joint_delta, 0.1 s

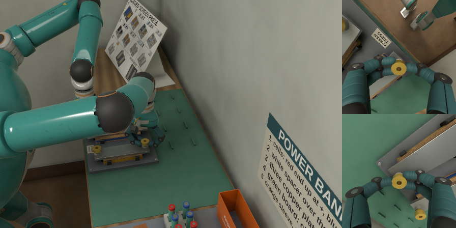R joints 128 49 -100 99 -75 70 104, 496 -58 865, 1 1 -100, -85 53 0, 16, tips 0 -19 129, 12 15 130, -12 14 130. L joints 130 52 -97 134 -83 67 -121, 324 57 864, 0 -1 -100, -69 73 0, 16, tips 0 18 129, 12 -14 131, -12 -14 130. Torso joints 395. Base. Camera 331 -1036 1690, 20 79 -58, 97 -24 1

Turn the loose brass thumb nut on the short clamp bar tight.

R501500500500500500503485t500513493i500488494m500489494 L497499508500502506434485t500485491i500511494m500511494 B500500500
